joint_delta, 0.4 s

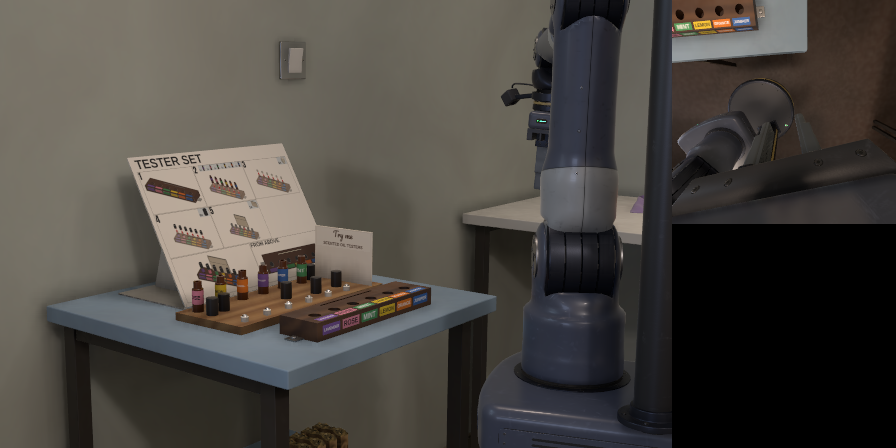R joints 76 1 96 4 82 -70, 150 -298 1037, 7 -1 -100, -11 -99 0, 34. Torso joints 410. Base. Camera -87 1387 1240, 34 -93 -16, -94 -35 0

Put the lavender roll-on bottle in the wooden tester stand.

R327537469508472694500 B500500500
